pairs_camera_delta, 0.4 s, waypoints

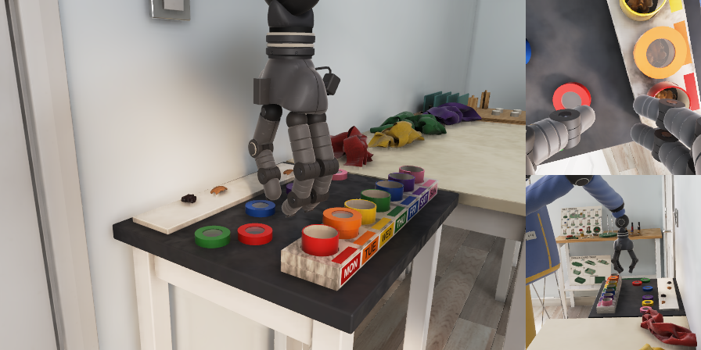R 31 23 582, -1 96 29, 56 25 -79, 36, tips 0 -30 177, 15 29 178, -15 29 178. Camera 274, 1 -96 -28

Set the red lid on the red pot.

position x=-12 y=-7 z=+11 rotation rx=-0.2 ry=-0.1 rz=-0.1 grip=+15 thumb thumb_x=+0 thumb_y=-11 thumb_z=+0 index index_x=+0 index_y=+10 index_z=+0 middle middle_x=+0 middle_y=+10 middle_z=+0
